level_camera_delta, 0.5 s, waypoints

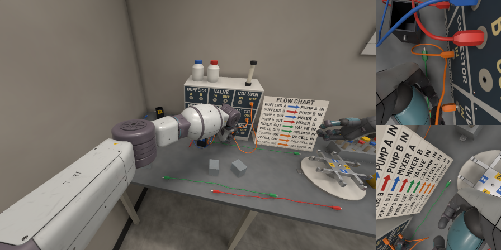R 579 370 487, -91 27 33, 35 91 23, 7, tips 24 39 133, 26 78 136, 8 55 93. L 288 556 661, 75 56 34, 60 -80 1, 0, tips 25 -49 133, 28 -64 136, 9 -55 82. Base. Camera 1413, 0 58 82, 100 0 0

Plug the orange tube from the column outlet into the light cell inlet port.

R500500501500500500499t500499500i500500500m500500501 L502501517t502481489i504519486m500500500 B500500500
